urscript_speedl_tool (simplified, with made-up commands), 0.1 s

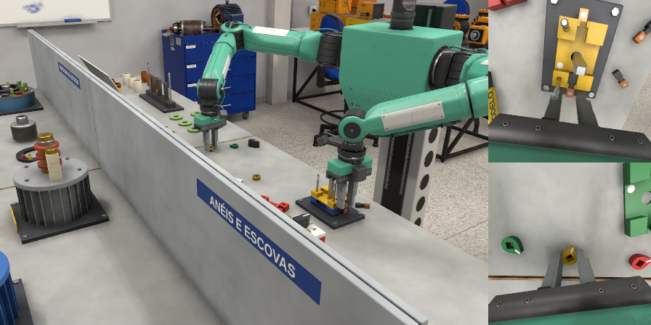R -115 606 1513, 0 100 -1, -73 0 -68, 23. L 265 566 1033, -1 100 -1, 86 1 51, 23. Base. Camera 622, 0 40 91, 100 -1 0

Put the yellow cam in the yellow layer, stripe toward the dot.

right: speedl(in_tool([0.062, 0.009, -0.087, 0.00, 0.00, 0.00]), a=5)
right: rq_move(255)
left: speedl(in_tool([-0.029, -0.021, -0.092, -0.02, -0.01, -0.08]), a=5)
left: rq_move(202)
set_base([0.000, 0.000, 0.00])
